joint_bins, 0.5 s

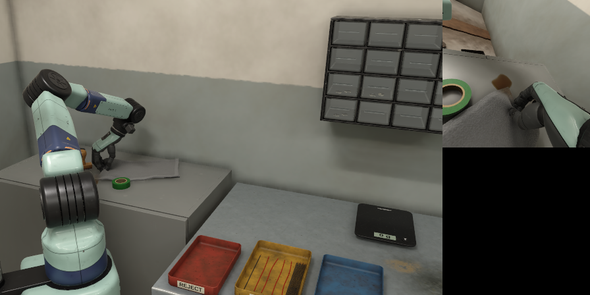R joints 88 -61 127 72 71 99 -143, 182 536 23, 0 0 -100, -100 4 0, 0, tips 19 44 122, 20 60 126, 5 55 125, -13 50 122, -28 52 109. Camera -25 -921 624, 40 85 -34, 91 -42 2

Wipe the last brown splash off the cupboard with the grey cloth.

116 135 126 146 117 129 106 0 128 128 128 128 128 128 128 128 128 128 128 128 128 128 128
